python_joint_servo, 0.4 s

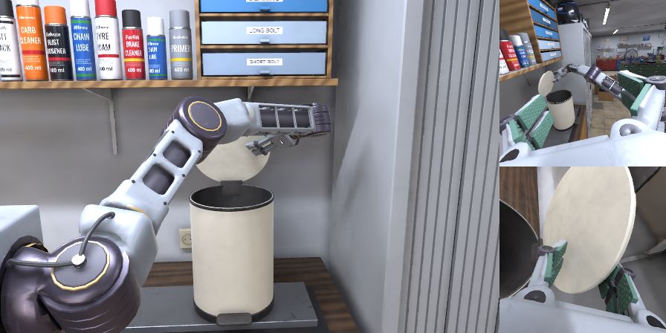R joints 122 14 122 50 113 90 42, 772 -527 529, 72 62 -31, 64 -42 64, 63. L joints 69 33 0 128 -73 78 27, 329 99 731, 18 -98 -8, -95 -19 23, 112. Torso joints 506. Camera -425 -439 709, 98 -5 -22, -5 -100 -1
right.servo_j([2.135, 0.238, 2.128, 0.866, 1.969, 1.577, 0.730])
right.gripper.move(0.063)
left.servo_j([1.197, 0.571, -0.004, 2.227, -1.265, 1.353, 0.477])
left.gripper.move(0.112)
torso.move(0.506)

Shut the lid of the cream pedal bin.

right.servo_j([2.268, 0.093, 2.070, 1.272, 1.974, 1.693, 0.291])
right.gripper.move(0.051)
left.servo_j([1.197, 0.571, -0.005, 2.225, -1.266, 1.353, 0.476])
